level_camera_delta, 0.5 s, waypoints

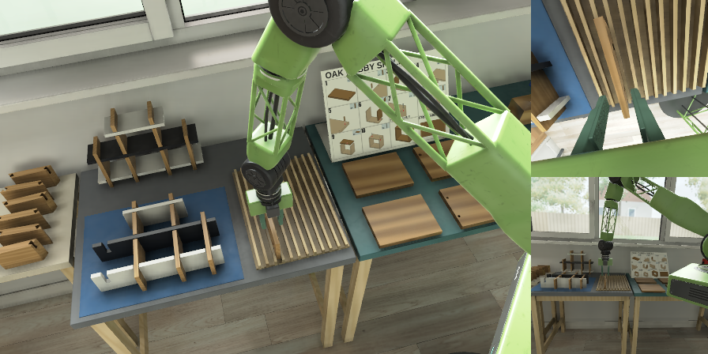R -48 996 676, 0 100 0, 97 0 23, 36. Base. Camera 1099, -5 76 65, 100 7 0

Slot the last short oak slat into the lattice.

R500557505 B500500500
